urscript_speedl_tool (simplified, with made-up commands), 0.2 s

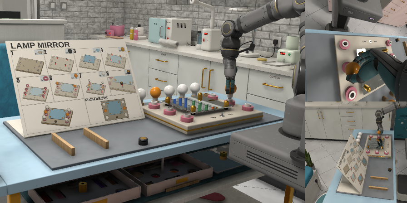R 306 287 1421, 13 89 44, -25 46 -85, 35, tips 13 13 105, 20 61 106, 5 61 105. Base. Camera 1234, 1 24 97, 100 -4 0

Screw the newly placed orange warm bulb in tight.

speedl(in_tool([-0.005, 0.000, 0.000, 0.00, 1.02, 1.97]), a=5)
rq_move(193)
set_thumb([0.000, 0.024, -0.007])
set_index([-0.001, -0.017, -0.007])
set_middle([-0.002, -0.017, -0.007])
set_base([0.000, 0.000, 0.00])
